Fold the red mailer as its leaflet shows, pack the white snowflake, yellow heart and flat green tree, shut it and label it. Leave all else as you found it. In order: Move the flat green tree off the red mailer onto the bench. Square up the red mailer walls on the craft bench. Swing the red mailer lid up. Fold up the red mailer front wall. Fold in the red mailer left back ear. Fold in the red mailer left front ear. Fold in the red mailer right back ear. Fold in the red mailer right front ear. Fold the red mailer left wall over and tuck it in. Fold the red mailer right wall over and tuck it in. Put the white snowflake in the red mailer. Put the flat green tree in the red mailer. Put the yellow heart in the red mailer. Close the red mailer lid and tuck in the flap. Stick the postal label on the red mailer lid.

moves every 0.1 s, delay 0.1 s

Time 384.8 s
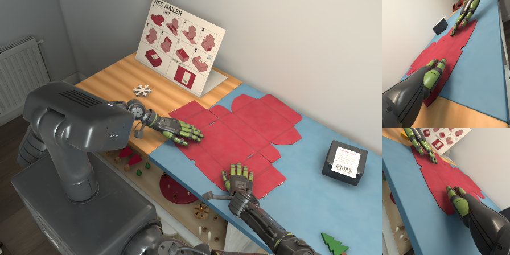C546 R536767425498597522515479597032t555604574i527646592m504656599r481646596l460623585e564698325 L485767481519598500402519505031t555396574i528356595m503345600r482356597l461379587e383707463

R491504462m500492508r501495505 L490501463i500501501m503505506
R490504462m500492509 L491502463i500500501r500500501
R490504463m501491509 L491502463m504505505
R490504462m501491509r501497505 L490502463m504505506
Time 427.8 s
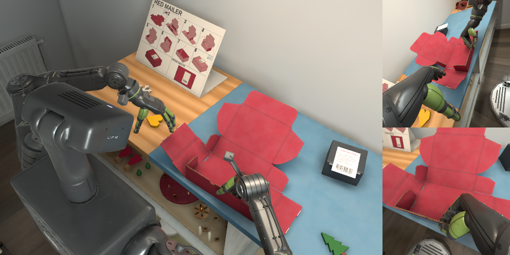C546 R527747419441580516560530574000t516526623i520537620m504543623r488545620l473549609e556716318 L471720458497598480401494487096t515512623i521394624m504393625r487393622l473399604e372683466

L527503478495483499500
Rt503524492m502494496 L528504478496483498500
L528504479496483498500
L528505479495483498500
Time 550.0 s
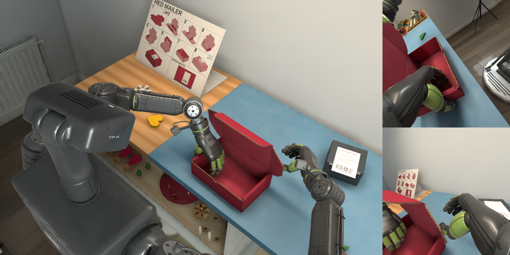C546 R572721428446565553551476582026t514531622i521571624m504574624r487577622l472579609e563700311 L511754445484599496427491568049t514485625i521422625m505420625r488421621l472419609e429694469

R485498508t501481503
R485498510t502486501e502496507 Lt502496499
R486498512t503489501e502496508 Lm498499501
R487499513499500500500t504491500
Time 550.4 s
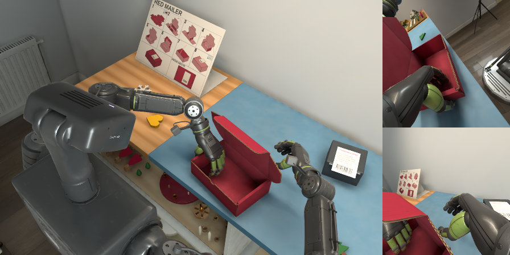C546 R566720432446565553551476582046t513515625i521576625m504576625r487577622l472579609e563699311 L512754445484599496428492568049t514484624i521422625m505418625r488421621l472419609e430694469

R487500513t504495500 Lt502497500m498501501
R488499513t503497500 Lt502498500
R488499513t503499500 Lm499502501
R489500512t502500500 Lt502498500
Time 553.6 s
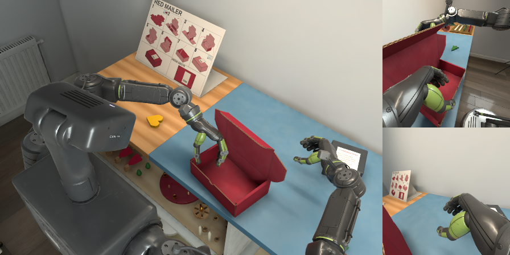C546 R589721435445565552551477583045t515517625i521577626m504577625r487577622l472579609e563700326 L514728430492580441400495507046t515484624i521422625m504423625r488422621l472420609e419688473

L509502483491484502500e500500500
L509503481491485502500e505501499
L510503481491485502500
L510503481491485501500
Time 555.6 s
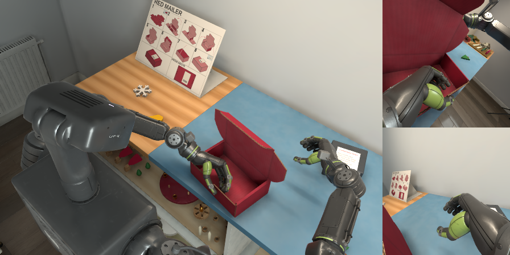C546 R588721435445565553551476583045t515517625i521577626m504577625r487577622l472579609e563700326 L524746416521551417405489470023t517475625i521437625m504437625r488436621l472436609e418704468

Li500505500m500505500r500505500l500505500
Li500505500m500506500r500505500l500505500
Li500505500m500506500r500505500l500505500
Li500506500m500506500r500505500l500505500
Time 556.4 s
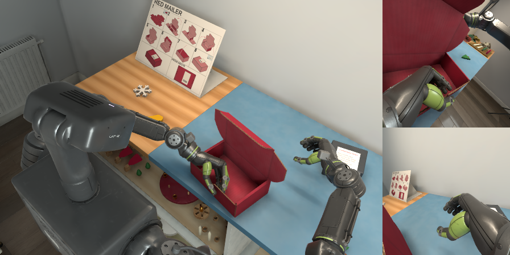C546 R588721435445565552551476583045t515517625i521577626m504577625r487577622l472579609e563700326 L524747416521551417405489469011t516475624i521449625m504449625r488449622l472448609e418704468

L502499503499497500500t502471489i499511494m501506497
L504499506499495500500t501481493m500504498
L505499506500494500500t501484495i499511496m500505499r500503500l500502500
L505499506500493499500t501484494m500506498
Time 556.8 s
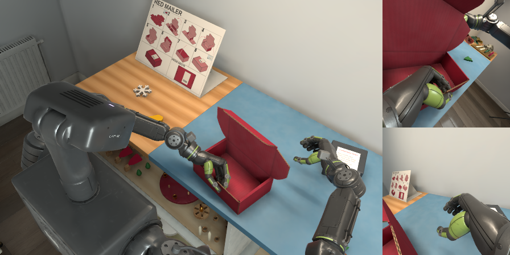C546 R589721435445565552551477583045t515517625i521577626m504577625r487577622l472579609e563700326 L525747418525551418407489465000t516465622i521451623m504450624r488451622l472449609e418704468

L505499507500493499500t501480492i499512495
L504499507500493500500t502477491i499512494m500505497
L502502504t502475489i500513493m500506496r501504498
L500505502t503473489i501515494m501508497e500507498
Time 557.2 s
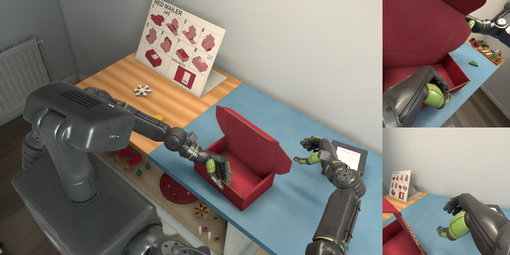C546 R589721435445565553551476583045t515517625i521577626m504577625r487577622l472579609e563700326 L528746421533551421411489456000t516466623i517452623m504452624r488452622l473451609e420699470

L499506501m501507497
Lr500502499
Lt501471488
hold
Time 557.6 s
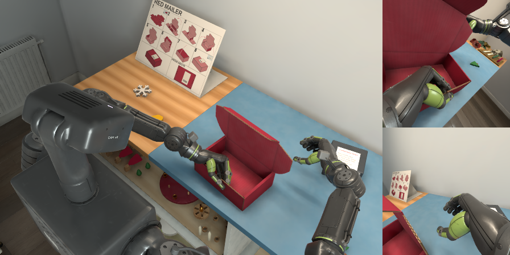C546 R588721435445565553551476583045t515517625i521577626m504577625r487577622l472579609e563700326 L528747421533552421411489456000t518467623i521454624m504454624r488455621l473451609e420700469

R498499499
R494499492500503500500 L498506499
R489499485500505500500 L498507499
R486500481500506500500 L497507498
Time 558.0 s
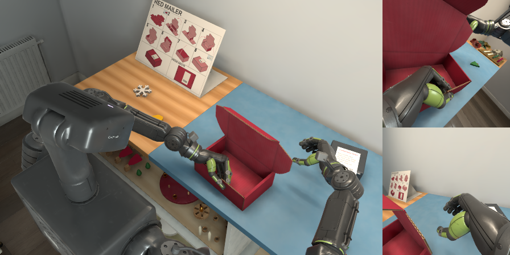C546 R587721433447565554553476581045t515517625i521577626m504577625r487577622l472579609e563700323 L529747422533552421411489456000t518467624i521454624m504454624r488455621l473451609e420700469

R485499481500505500500
R482500484500503500500 Lt500471487r500499500
R478501486
R478502490
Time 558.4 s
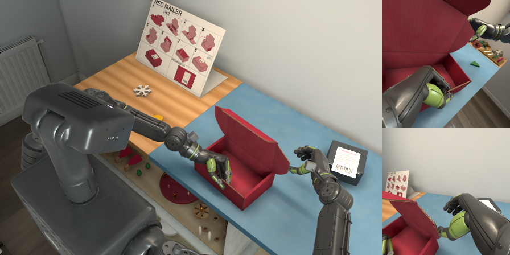C546 R580721425451565558558476577044t515518624i521577626m504577625r487577622l472579609e563699309 L529747422533552421411489455000t518466624i521453624m504454624r488454621l473451609e420700469

R480501495t501498500 Lt501472488i498513493r500502499
R481501499e501493494
R483501502t503495500e501493497
R488500503t504493501e500499500
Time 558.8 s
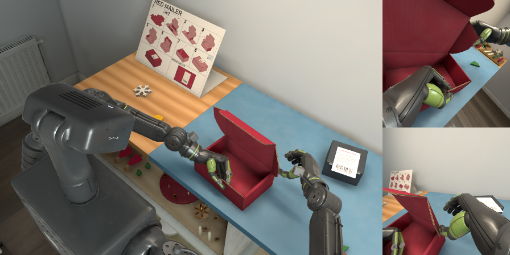C546 R573721423451565558558475577040t512522624i521577626m504577625r487577622l472579609e562697303 L529747422533552421411489455000t518466624i521454624m504454624r488455620l473451609e420700469

Rt504492501e500500501
Rt505492501
L498507498
R497500501t505492501
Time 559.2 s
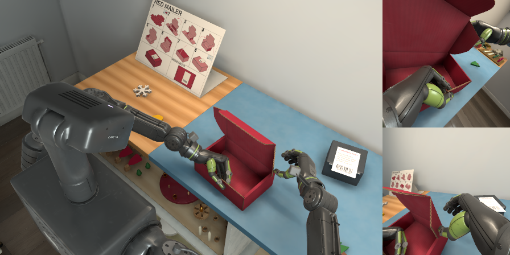C546 R571721423451565558558475578042t513519624i521577626m504577625r487577622l472579609e562696303 L528747421533552421411489455000t518467624i521454624m504454624r488455620l473451609e420700469

R493500504t505492501
R489499508
R487498511
R487498512499500500500
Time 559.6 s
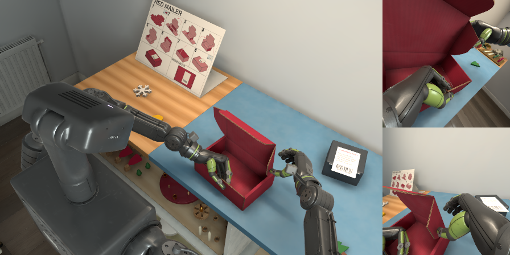C546 R568721425450565558558476578048t515514625i521577626m504577625r487577622l472579609e563696304 L529747422533552421411489455000t518466624i521454624m504454624r488455620l473451609e421700469

R488499513
R489499514t503499500
R490499514t502501500
R490499514t502502500
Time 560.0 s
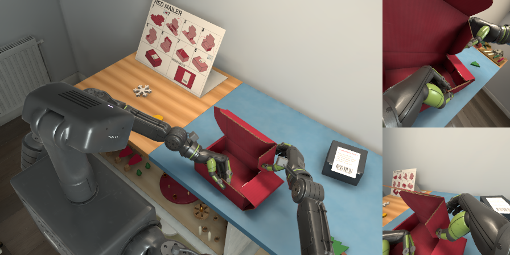C546 R563721431450565557558476578050t517512625i521577626m504577625r487577622l472579609e564696308 L529747422533552421411489455000t518466624i521453624m504454624r488455620l473451609e421700469

R491499515t501503500
R492499514t501503500
R495499509t501504500
Rt500504500
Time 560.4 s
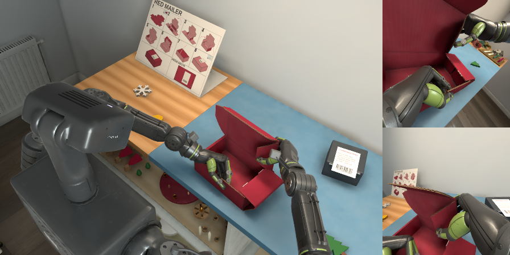C546 R560721436450565557558476578048t516514625i521577626m504577625r487577622l472579609e564696314 L529747422533552421411489455000t518466624i521453624m504454624r488455620l473451609e421700469

hold
R499500500t500503500
Rt499501500i500494500m500494500r500493499l500493500
R498500503t499500500i500488500m500488500r500487500l500487500
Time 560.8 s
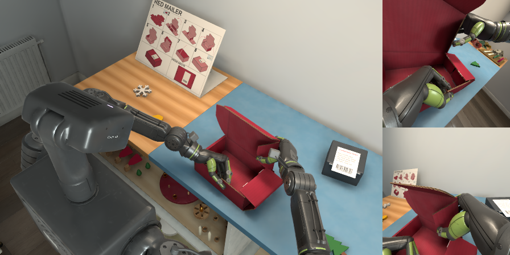C546 R560721437450565557558476578045t516516625i521576626m504576625r487577622l472579609e564697314 L529747422533552421411489455000t518466624i521453624m504454624r488455620l473451609e421700469

R498500505i500488500m500488500r500487500l500487500
R499500505500499500500i500490500m500488500r500488500l500488500
Rt501514498i500498499m500500499r500498500l501498500
R500501502t502527494i500494497m500500498
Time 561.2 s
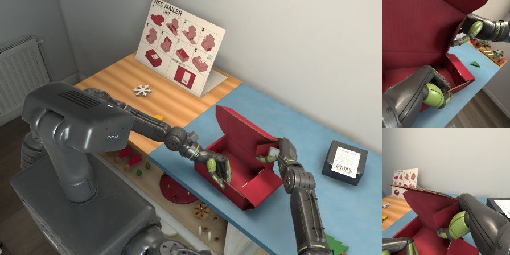C546 R560721438449565557557476578034t515515625i521565626m504562626r487562622l472564609e564697316 L529747422533552421411489455000t518466624i521453624m504454624r488455620l473451609e421700469

R501501502t503535489i499490495m500499497
R502500501t502525492i499487495l500501500
R503500501t501515495i499482494m500492498r500495500l500495500
Rt500507499i500482495r500494500
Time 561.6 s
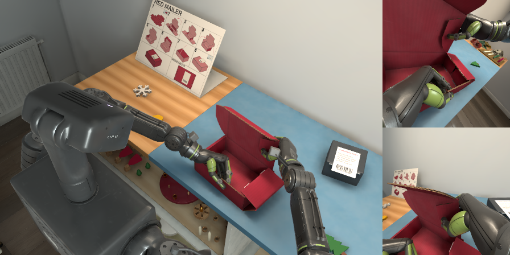C546 R560722439449565556557476579006t517541619i521562623m504561623r487564622l473566609e564697316 L529747422533552421411489455000t518466624i521453624m504454624r488455620l473451609e421700469

R502500500t499508498i500482495m500494500r500494499l500494500
Rt499512497i499481494m500495500r500495499l500495500
R501501500t499515495m500496500r500495500l500495500
Rt499517494i498481493m500495499l500496500
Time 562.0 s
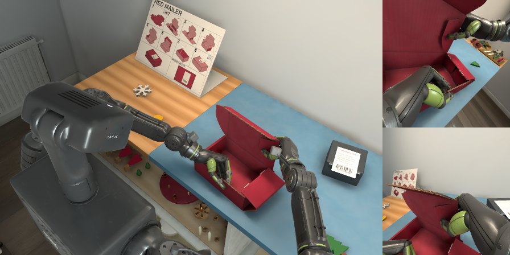C546 R561721439449565557557476578004t518538621i522558625m504555623r487557621l473559609e564697317 L529747422533552421411490455000t518466624i521453624m504454624r488455620l473451609e421700469

R500502499t498516494r500496500l500496500
Rt498512496i499485495
Rt497508498i499487496m500497499
Rt496504499i499490497m500498500
Rt495501500i499492497m500499500
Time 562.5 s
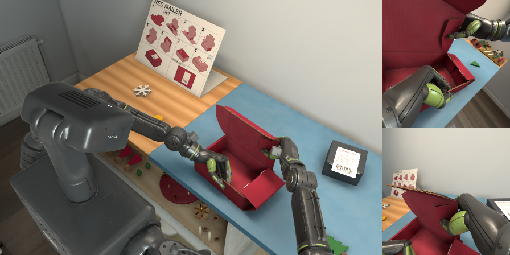C546 R561721439449565557557476578004t518538622i522558626m504554623r487552621l472554609e564697317 L529747422533552421411489455000t518466624i521453624m504454624r488455620l473451609e421700469

Rt496499500i499494498m501500500
Rt497498500i499495498m500501500
Rt498498501i499496499
Rt499498500i500497499m500502501
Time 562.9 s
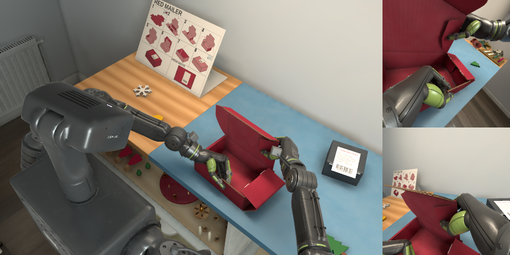C546 R561721439450565557557476578006t516534623i521557626m504554624r487552621l472554609e564697317 L529747422533552421411489455000t518466624i521453624m504454624r488455620l473451609e421700469

Ri500497499
Rt499501500i500496499m500500501r500498500l500499500
hold
Rt500505500i500495499
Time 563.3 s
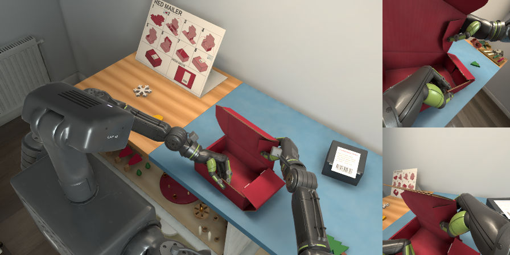C546 R561722439449565557557476578010t515531624i521557625m504556625r487552621l472554609e564698317 L529747422533552421411489455000t518466624i521453624m504454624r488455620l473451609e421700469

Rt500504499l500499500
Rt499502500i500496499
Rt499500500i499497499
Ri499498499
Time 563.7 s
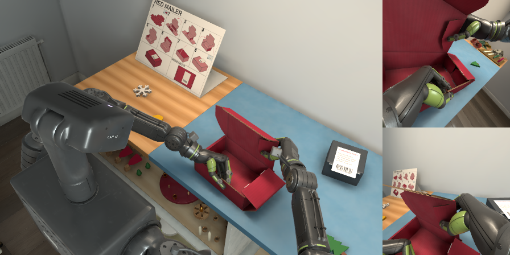C546 R561722439449565557557476578008t515533624i522556626m504555625r487550621l472552609e564698317 L529747422533552421411489455000t518466624i521453624m504454624r488455620l473451609e421700469

hold
Rt500500499
Rm500501500
R499499499t500501500i500499500
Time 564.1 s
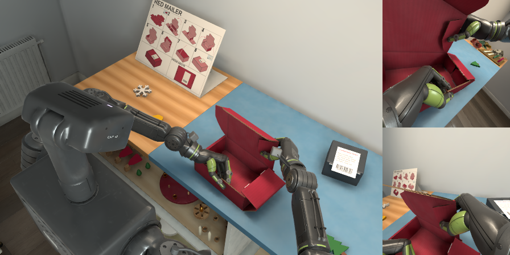C546 R561722439449565556557476578009t515532624i521557626m504555625r487550621l472552609e564698317 L529747422533552421411489455000t518466624i521453624m504454624r488455620l473451609e421700469

R499499496t500501500i500499500m500499500
R499499493t500499500i500502500m500502500r500502500l500502500
R499499493t500497500i500503499m500504500r500505500l500505500
R500498494t499492500i500509499m500511500r499514501l500513500
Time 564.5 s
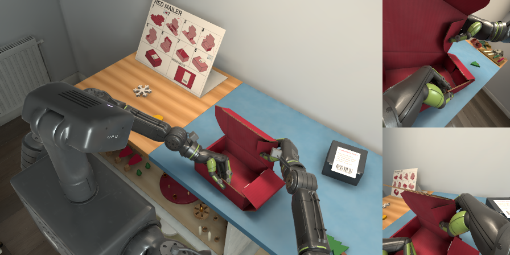C546 R561722437449565556557476579013t516530625i521559626m504556625r487551622l472552609e564697315 L529747422533552421411489455000t518466624i521453624m504454624r488455620l473451609e421700469

R501498494t500481500i500520499m500521500r500527500l500526500
R501498493t500486500i499519498r501521500
R502498491i499519498m500513500
R504498490i500506499r501506499l501507499
